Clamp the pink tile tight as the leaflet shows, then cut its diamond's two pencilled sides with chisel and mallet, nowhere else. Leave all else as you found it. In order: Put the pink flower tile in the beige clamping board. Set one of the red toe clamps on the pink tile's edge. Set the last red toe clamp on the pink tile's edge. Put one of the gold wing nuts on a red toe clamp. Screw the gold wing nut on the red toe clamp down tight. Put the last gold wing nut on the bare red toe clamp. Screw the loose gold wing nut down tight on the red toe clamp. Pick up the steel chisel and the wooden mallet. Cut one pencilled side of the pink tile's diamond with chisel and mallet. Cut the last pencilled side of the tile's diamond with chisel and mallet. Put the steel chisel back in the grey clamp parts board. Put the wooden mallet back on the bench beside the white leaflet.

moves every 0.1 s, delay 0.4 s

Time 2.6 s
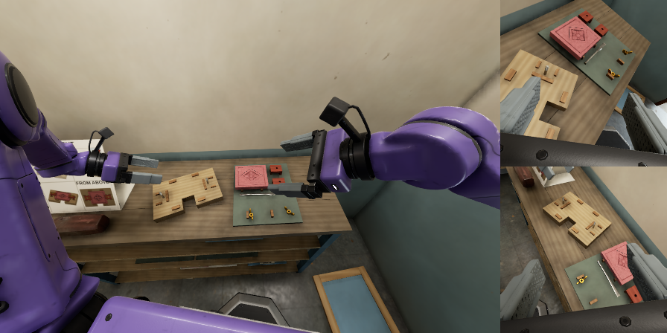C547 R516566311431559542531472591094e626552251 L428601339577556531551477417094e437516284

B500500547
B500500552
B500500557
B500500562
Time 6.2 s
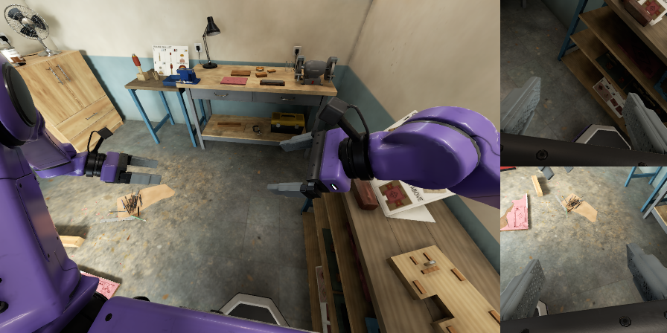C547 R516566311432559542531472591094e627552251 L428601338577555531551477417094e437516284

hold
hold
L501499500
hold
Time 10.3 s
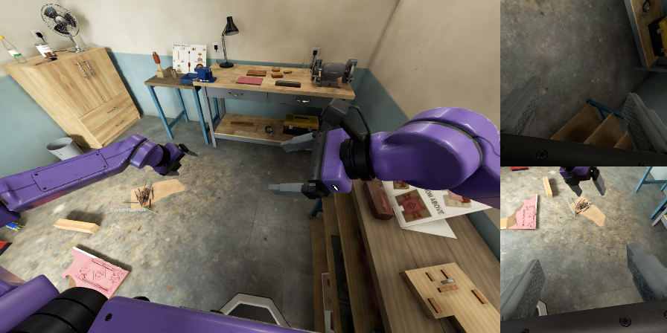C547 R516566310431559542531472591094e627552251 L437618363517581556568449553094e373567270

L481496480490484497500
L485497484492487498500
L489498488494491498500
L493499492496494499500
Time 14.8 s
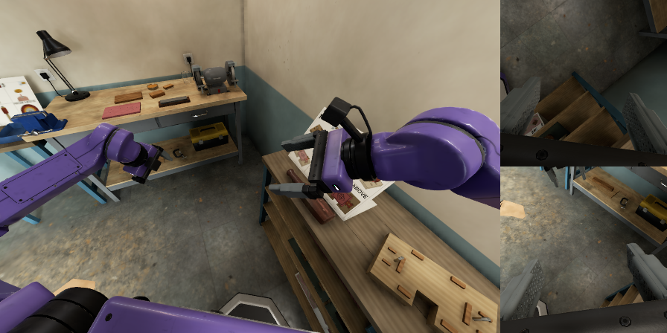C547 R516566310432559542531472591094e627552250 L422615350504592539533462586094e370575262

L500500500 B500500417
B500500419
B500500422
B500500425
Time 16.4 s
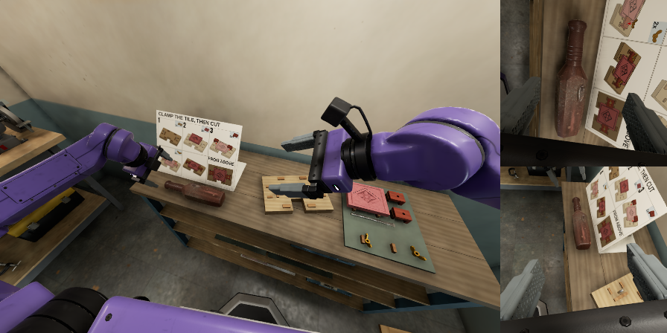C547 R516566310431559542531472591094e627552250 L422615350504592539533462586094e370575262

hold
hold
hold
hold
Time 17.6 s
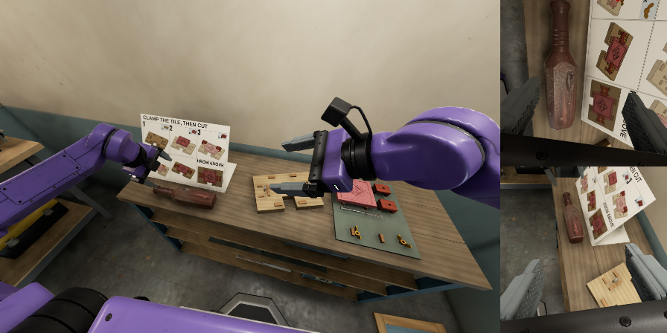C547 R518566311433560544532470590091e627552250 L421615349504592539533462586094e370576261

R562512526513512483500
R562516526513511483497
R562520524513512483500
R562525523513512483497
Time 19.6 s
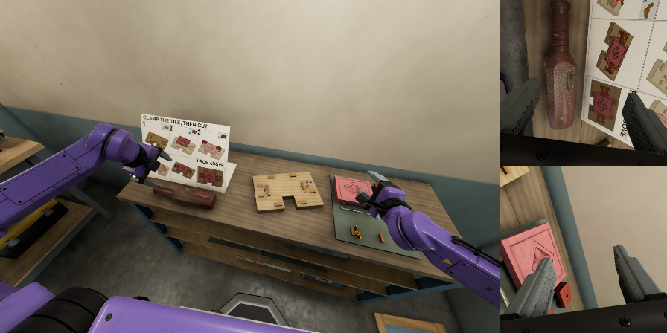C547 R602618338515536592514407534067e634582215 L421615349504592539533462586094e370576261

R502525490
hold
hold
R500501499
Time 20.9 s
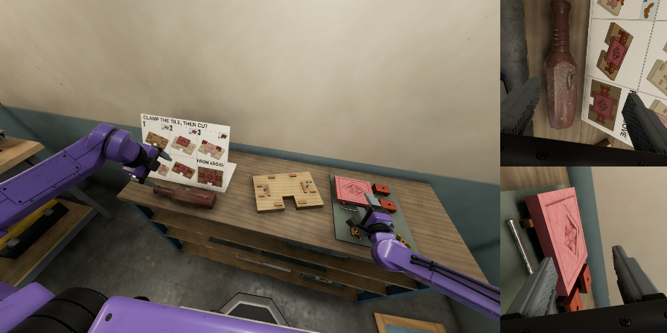C547 R611643336524526594506403525064e635580225 L421615350504592539533462586094e370576262

R505501519
R505500520
R504500518
R502499510
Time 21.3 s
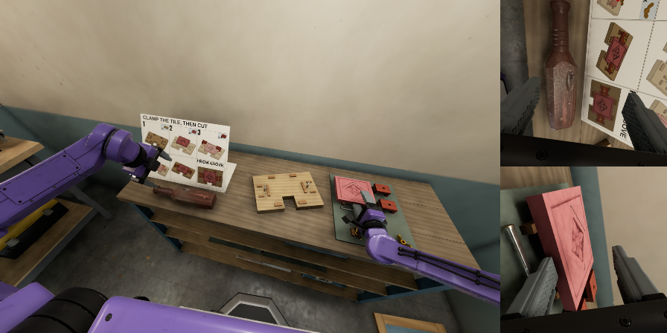C547 R613647342524524594506403524064e634579237 L421615349504592539533462586094e370576261

R500499500
R498498491
R497498487
R498498490
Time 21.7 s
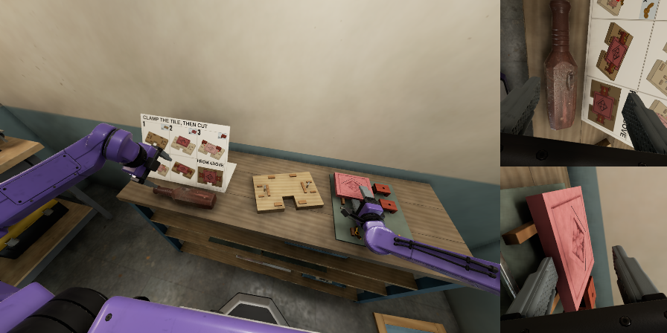C547 R614647348524525594506403524064e633578242 L421615349504592539533462586094e370576261

R498499494
hold
hold
hold
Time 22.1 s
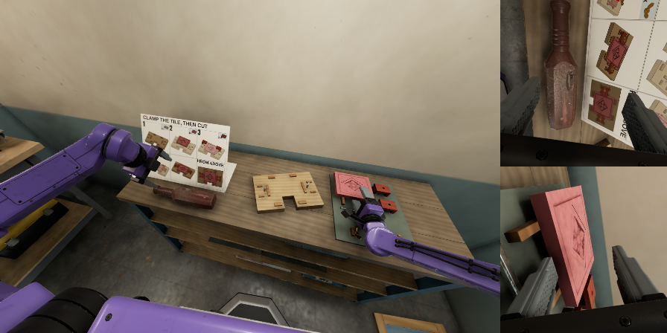C547 R614647346524525594506403524064e634578241 L421615349504592539533462586094e370576261

hold
hold
R501501499
hold
hold
R500500500
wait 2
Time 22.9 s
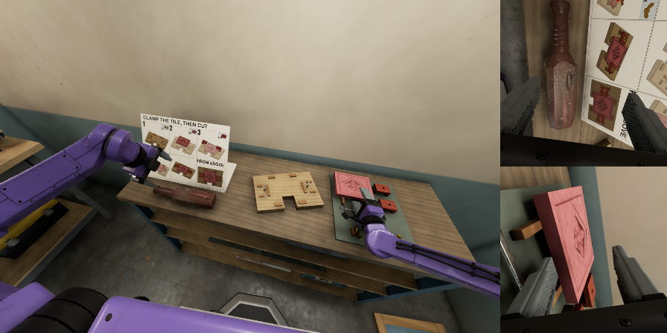C547 R613647344524525594506403524064e634578240 L421615349504592539533462586094e370576261

R500503503
R500507507501501499500
R501508510
R502507511
R503505513
R503504514
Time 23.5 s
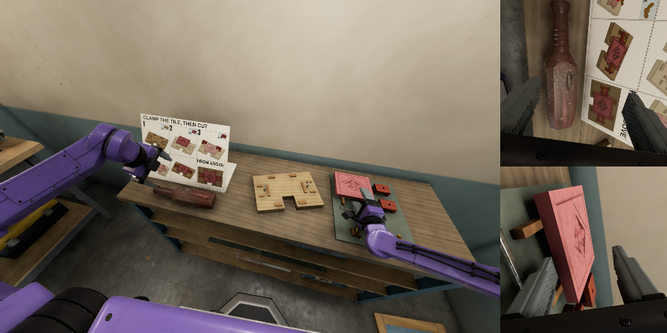C547 R613647345524525594506403524064e634578240 L421615349504592539533462586094e370576261

R504503514
R503503513
R503502509
hold
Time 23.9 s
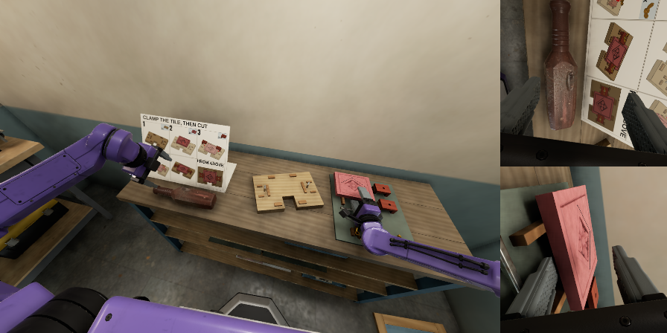C547 R614650348525524594505403523064e633578246 L421615349504592539533462586094e370576261

hold
R500500500500500500482
hold
hold
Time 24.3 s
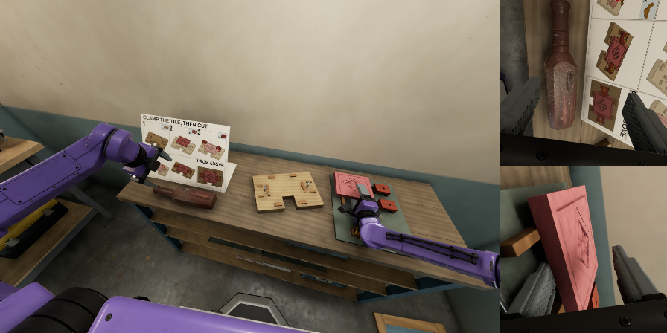C547 R615650352525524594506403523064e631578250 L421615349504592539533462586094e370576261

hold
R499499500500500500482
R499498500
R500496500500500500472
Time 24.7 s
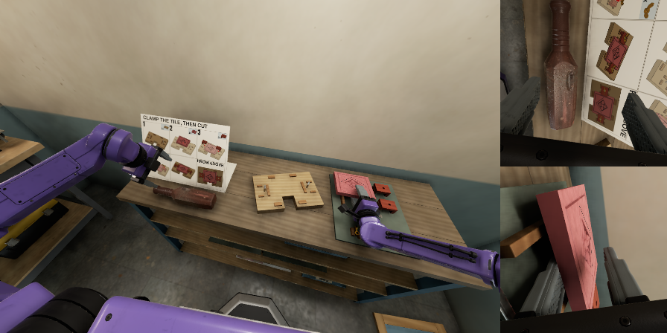C547 R615651353525524594506403523046e631578250 L421615349504592539533462586094e370576261

R500494500
R500493499
R500492499
R500492499
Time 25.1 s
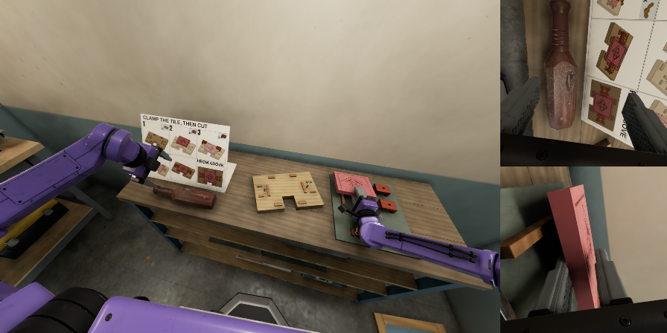C547 R615650353526524594506403523028e631578250 L421615349504592539533462586094e370576261

hold
R500496500
hold
hold
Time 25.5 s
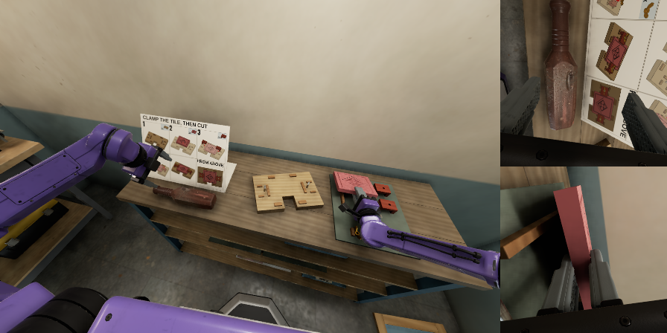C547 R615649352525524594506403524017e631577249 L421615349504592539533462586094e370576261

hold
hold
hold
hold
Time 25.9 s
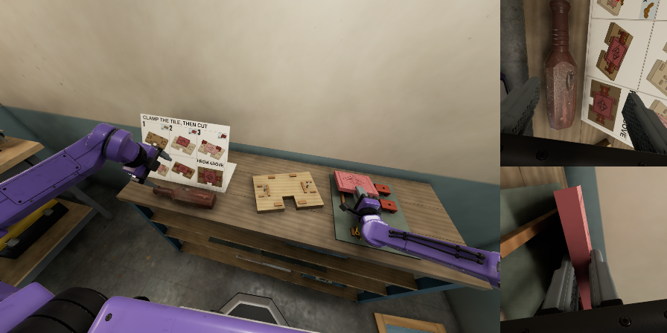C547 R615648352525524594506403524017e632577248 L421615349504592539533462586094e370576261

R499498500
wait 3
R499488498
R497476496
R490464493501498500500
R480459490502497500500
R464463489502495500500
R450470489502493500500
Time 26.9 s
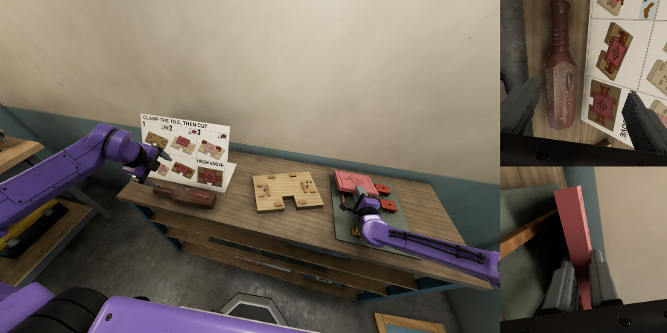C547 R615647352525524594506403524017e632577247 L421615349504592539533462586094e370576261

R440481490502491499500
R435488490502490499500e497497517
R433494490502489499500e494497526
R432497489502489500500e493497530
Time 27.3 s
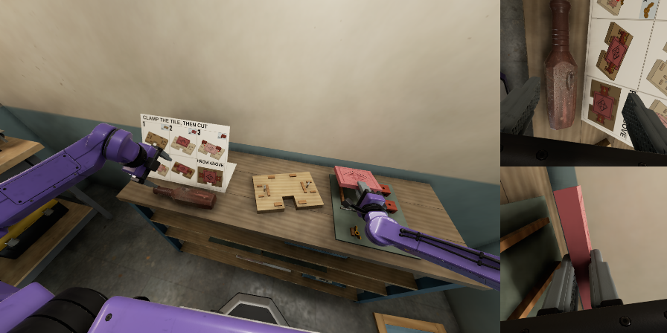C547 R610636350523524594505403524017e634575239 L421615349504592539533462586094e369576261

R432499489501489500500e488498537
R432500489501489500500
R432502489501489500500
R433504489502489500500
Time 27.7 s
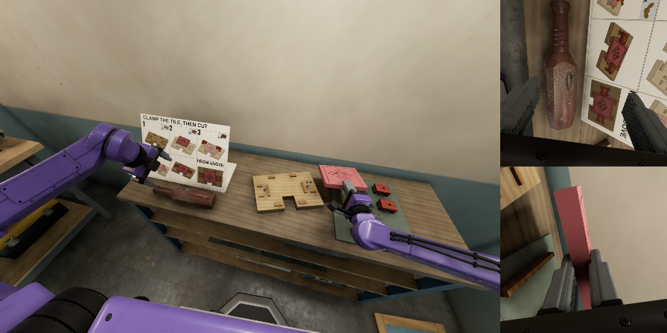C547 R590630347514523596502403522017e633574243 L421615349504592539533462586094e370576261

R436507490501490500500
R442509492501492500500
R451513495501494501500
R462515498
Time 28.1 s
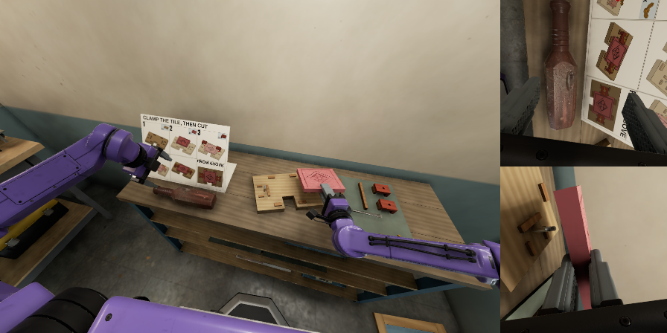C547 R568631343502522598499402522017e629573256 L421615349504592539533462586094e370576261

R476511499
hold
hold
R499500499
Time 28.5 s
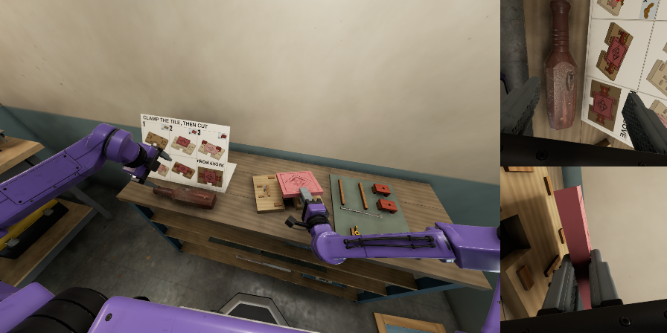C547 R549634341493521597497402521017e620575271 L421615349504592539533462586094e370576261

hold
hold
R501507506501500499500
R501514511502500498500
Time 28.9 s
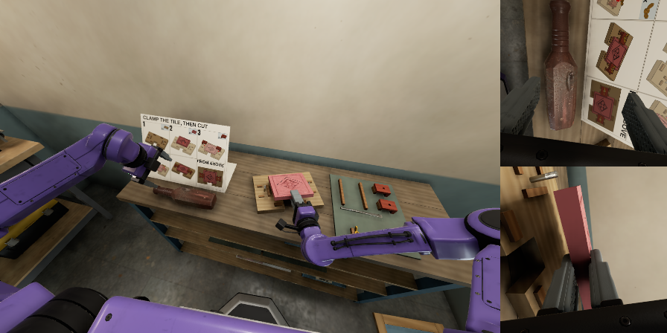C547 R543637341491521597498402521017e616577276 L421615349504592539533462586094e370576261

R502520514503500497500
R502521514e490515508
R501520511503500499500e491515507
R500517508503500500500e492513506
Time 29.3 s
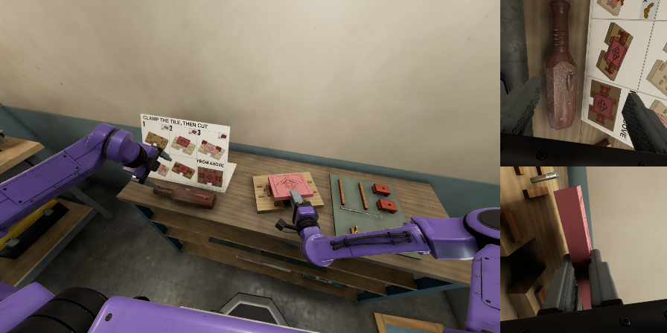C547 R543638341491521597497402521017e615578277 L421615349504592539533462586094e370576261

R500513506504500500500e493512505
R500510506505500500500e493513504
R500509504506500500500
R499507502507500501500
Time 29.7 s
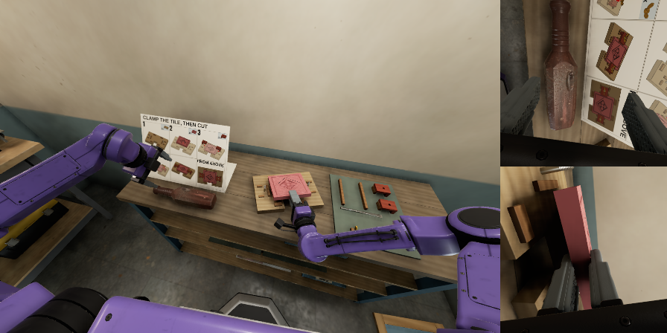C547 R543644346492519598495402518017e612582279 L421615349504592539533462586094e370576261

R499506500507500502500
R499505499505500502500
R499504499503500503500
R499504499501500503510
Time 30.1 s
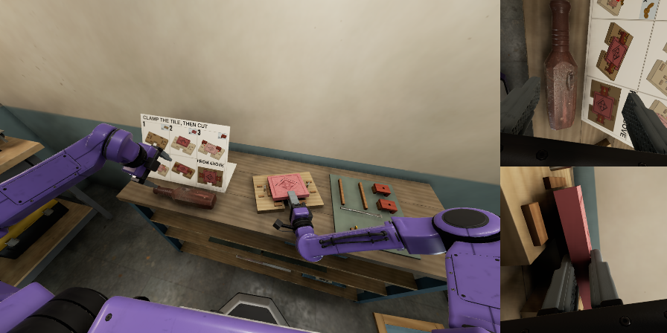C547 R543648348492514599495401514017e610586281 L421615349504592539533462586094e370576261

R500503500501500502504
hold
R501500500501500500509
hold
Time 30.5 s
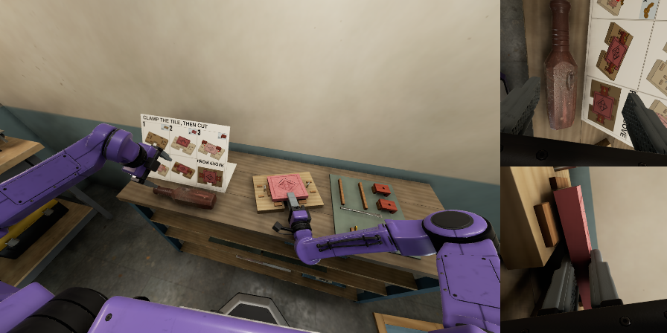C547 R543650348491508599497400508017e608589282 L421615349504592539533462586094e370576261

hold
R500500499500500500510
hold
hold
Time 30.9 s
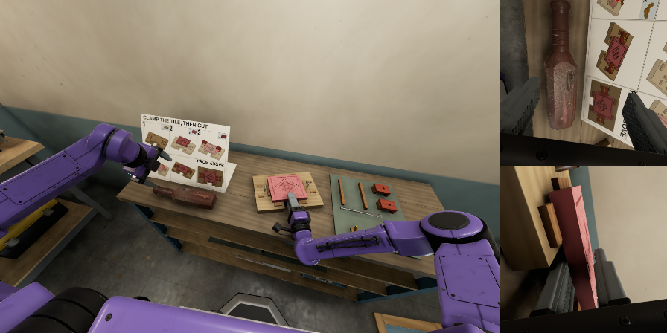C547 R543651348491507599499400507030e608590282 L421615349504592539533462586094e370576261

hold
R500500500
hold
hold
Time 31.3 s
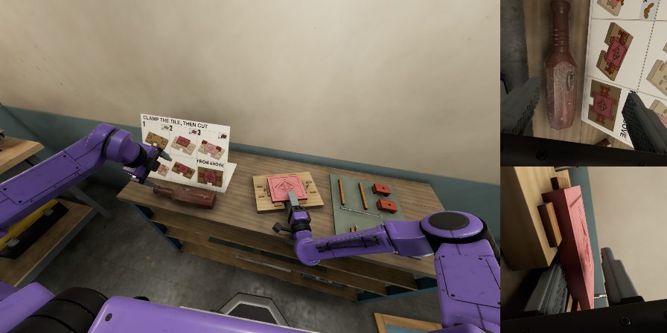C547 R543651348491507599499400507040e608590282 L421615349504592539533462586094e370576261

R501498489500500500503
R502494477
R503483469
R505469468500501501500
R511456473499503503500
R520450481498505507508
R538457493495510514500e536472461
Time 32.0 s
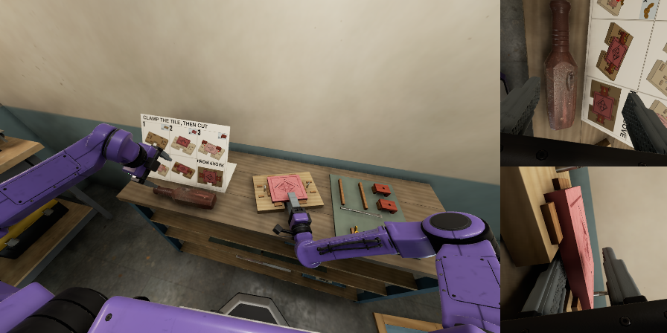C547 R543651345491507599499400507043e609590281 L421615349504592539533462586094e370576261

R554470504492515521507e536478453
R566482512490519526500
R571489516490520528506
R572493517490521529500
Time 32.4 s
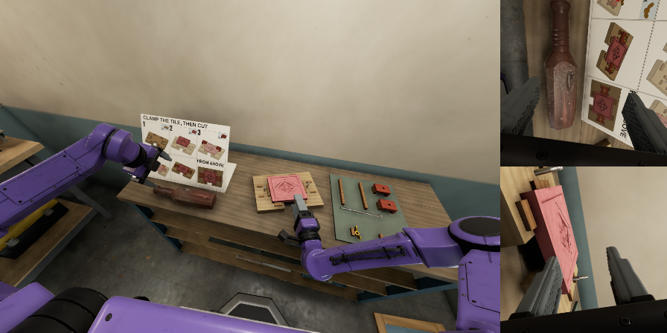C547 R546639336493509599502400509051e616584275 L421615349504592539533462586094e370576261

R572495518489521529505
R572497517489521529500
R572498517489521530503
R572500516489521530500
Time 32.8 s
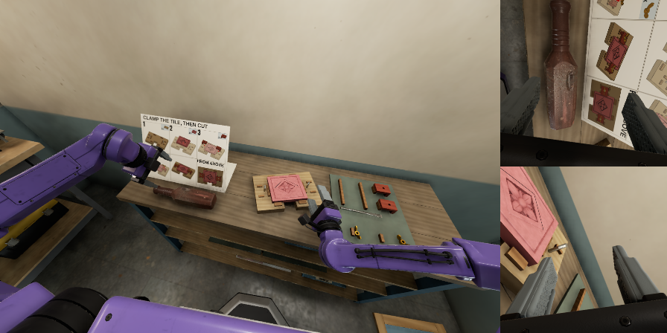C547 R565631338508519598529406516064e627577259 L421615349504592539533462586094e370576261

R571501516489521530500
R570503515488521529500
R570504516488521529500
R569506515488521529500
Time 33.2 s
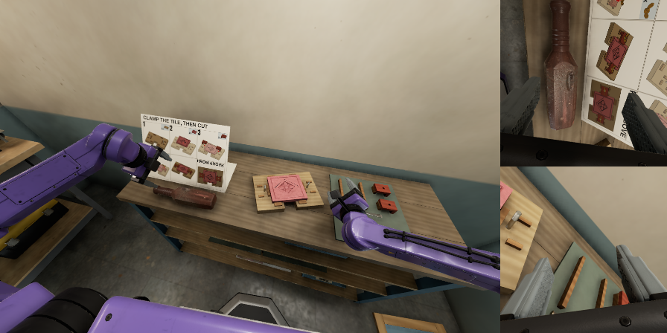C547 R588630344522535591561422516072e633575243 L421615349504592539533462586094e370576261

R568506516489521529500
R568507515489521529500
R566507515489520529500
R560511515490519527500e495495525
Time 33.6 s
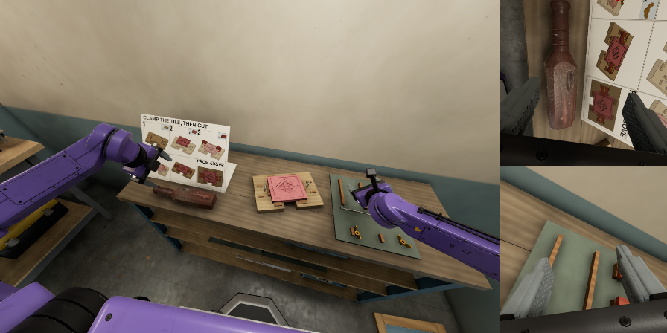C547 R612631349527555579585448507072e634574236 L421615349504592539533462586094e370576261

R552516515492517524500e493498530
R537525512494512517500e493503528
R523528510497507510500
R511523505
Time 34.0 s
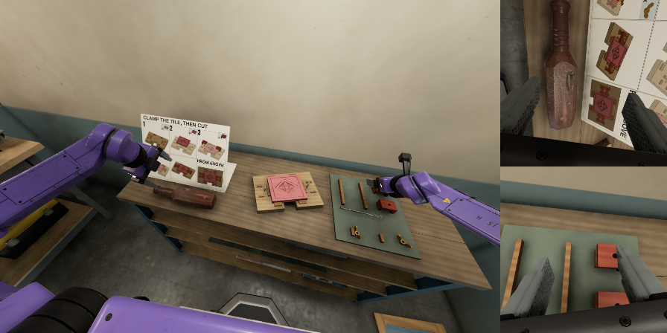C547 R634634354523572565597478490072e634572239 L421615349504592539533462586094e370576261

R504514502499502502500
hold
hold
R500501500500500500500
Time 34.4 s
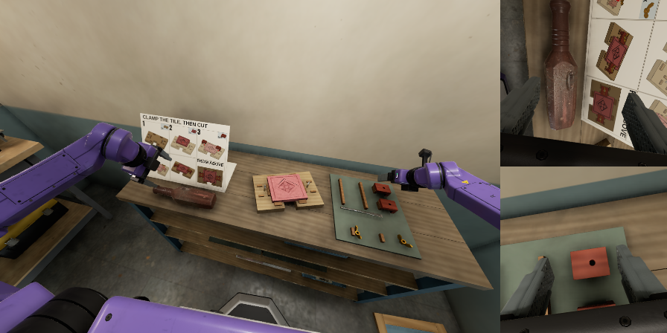C547 R648640358515581556597498476072e632571247 L421614349504592539533462586094e370576261

hold
R500500500
R500504501
R500511502500499500500
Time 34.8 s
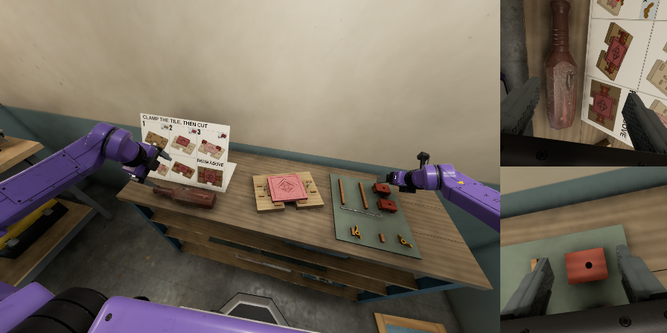C547 R649643359515582555597500474072e631572250 L421614349504592539533462586094e370576261

R500518504
R501522505
R501523504
R500521503
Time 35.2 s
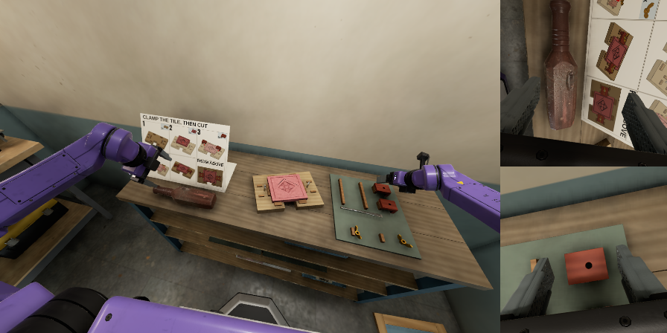C547 R649644359515582555597500474072e631572250 L421614349504592539533462586094e370576261

R500516501
hold
R500504500
hold
